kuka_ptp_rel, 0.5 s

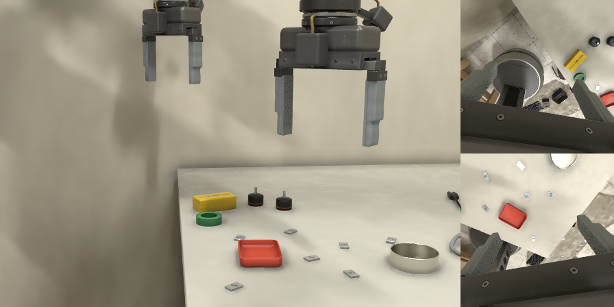R joints -28 121 13 117 -61 16 132, 397 -504 977, 0 0 -100, 0 -100 0, 110. L joints 124 -20 -126 74 -50 43 -171, 519 -92 1023, 0 0 -100, 0 -100 0, 110. Torso joints 711. Camera -164 -861 1071, 73 66 -18, 67 -74 1

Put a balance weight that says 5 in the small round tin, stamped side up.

R: PTP_REL {A1 -0.15, A2 0.05, A3 -0.15, A4 -0.02, A5 0.26, A6 -0.12, A7 0.01}
L: PTP_REL {A1 -0.21, A2 0.06, A3 0.10, A4 -0.01, A5 -0.20, A6 -0.22, A7 -0.14}
SET_torso({t1 -43.8})
